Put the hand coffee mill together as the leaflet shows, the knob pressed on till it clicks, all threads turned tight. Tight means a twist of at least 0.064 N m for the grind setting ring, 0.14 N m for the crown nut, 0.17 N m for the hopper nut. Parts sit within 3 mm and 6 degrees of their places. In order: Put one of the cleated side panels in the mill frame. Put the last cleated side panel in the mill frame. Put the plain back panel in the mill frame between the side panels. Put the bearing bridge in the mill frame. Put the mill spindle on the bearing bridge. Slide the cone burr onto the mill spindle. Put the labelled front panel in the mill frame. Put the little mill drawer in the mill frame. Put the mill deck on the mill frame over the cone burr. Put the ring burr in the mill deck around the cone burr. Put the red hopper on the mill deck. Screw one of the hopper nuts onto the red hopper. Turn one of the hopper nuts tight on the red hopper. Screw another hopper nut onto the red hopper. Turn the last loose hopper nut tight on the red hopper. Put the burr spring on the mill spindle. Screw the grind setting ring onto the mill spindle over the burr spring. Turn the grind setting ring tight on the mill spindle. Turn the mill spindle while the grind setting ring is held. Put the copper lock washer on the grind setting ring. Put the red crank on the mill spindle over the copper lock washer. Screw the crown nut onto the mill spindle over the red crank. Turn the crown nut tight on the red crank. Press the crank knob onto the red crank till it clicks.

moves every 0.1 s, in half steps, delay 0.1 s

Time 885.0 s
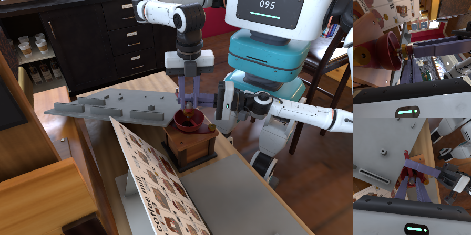C542 R506616393500600500599500514027e472561459 L497619407401501514499400500004e635618373

R500500500500480500500
hold
R500500500500500500473
hold
hold
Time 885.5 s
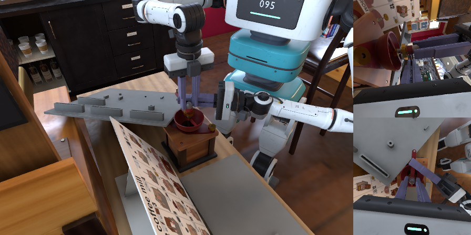C542 R505616393500600500595500532025e472561459 L497619407401501514499400500004e635618373

hold
R501500501500508500500
R500500500500544500500
R500502500501582501500
R500504500501598501500
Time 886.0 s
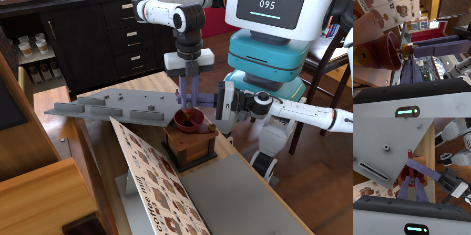C542 R506616393500600500600500509020e472561459 L497619407401501514499400500004e635618373

R500504500500602500500
R500504500500602500500
R500504500500602500500
R500504500500602500500
R500506500501602501500
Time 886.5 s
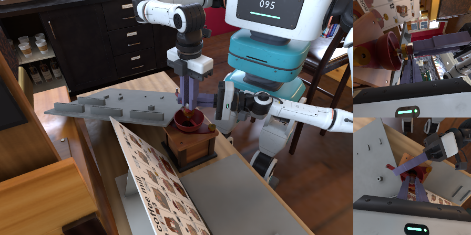C542 R506616393500600500564500423020e472561459 L497619407401500514500400500004e635618373

R499504501501602501500
R499504501500602500500
R499504501500602500500
R499504501501602501500
R499504501501602501500 L501500499
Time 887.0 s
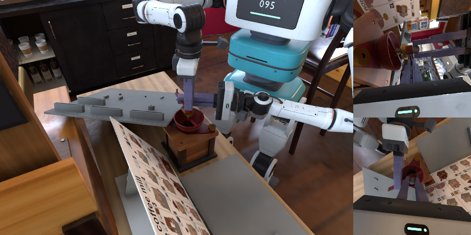C542 R506616393500600500472500404020e472562459 L497619407401501514499400500004e635618373

R499504501501602501500
R500504503500604500500
R500504503500604500500
R500504503503602500500
R500504503503602500500
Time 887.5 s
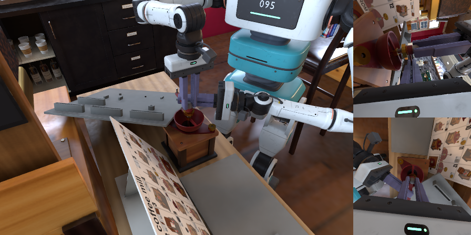C542 R506616393500600500405500469020e472562459 L497619407401500514500400500004e635618373

R500504503501602501500e499496501
R500504503501602501500
R500504503501602501500
R500506503501604501500
R502504504500604500500
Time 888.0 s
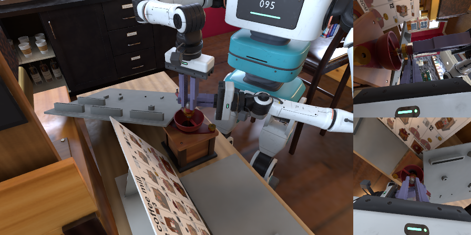C542 R505616393500600500421500561020e472561459 L497619407401500514500400500004e635619373

R503504503501602499500
R501506501503602500500
R503506503503604500500
R503506503503604500500
R503504503501602499500
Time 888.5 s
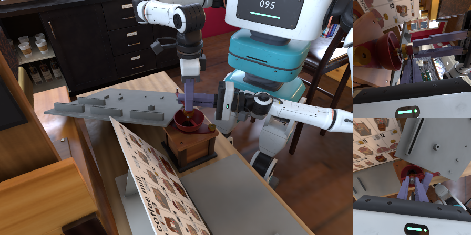C542 R505616393500600500507500600020e472562459 L497619407401500514500400500004e635619373

R501504501501604499500
R499504501503598500500
R500504503501562501500
hold
hold
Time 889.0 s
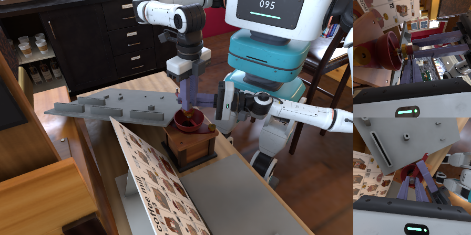C542 R506616393500600500573500569020e472562459 L497619407401500515500400500004e635618373

hold
R500504503501502499510
R500504503501502499508
hold
hold
hold
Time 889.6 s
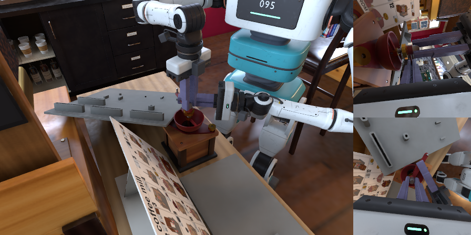C542 R506616393500600500573500568027e472562459 L497619407401501514499400500004e635618373

R500500500
R500498500500474500500
R500498500500430500500
R500498500500402500500
R501498499500394500500
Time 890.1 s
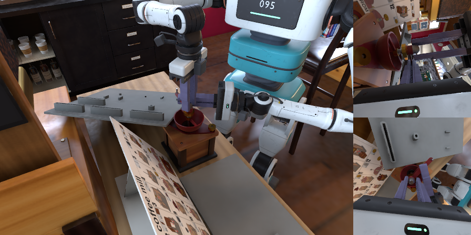C542 R506617393500600500546499589027e472562459 L497619407401501514499400500004e635618373

R501496499500392500500
R500498500500390500500
R499500501499390499500
R500500500499392499500
R500500500500392500500
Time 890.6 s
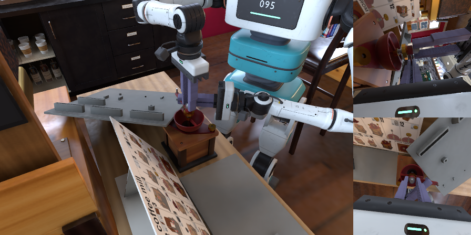C542 R505616393501600500446500584027e472562459 L497619407401501514499400500004e635618373

R501500501500392500500
R500500500500392500500
R500500500499390499500
R500500500499416499500
R500500500500460500500
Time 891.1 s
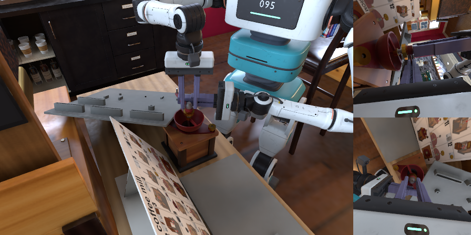C542 R506616393500600500400500499027e472562459 L497619407401501514499400500004e635618373

hold
hold
R500498500500502500473
hold
R501500501
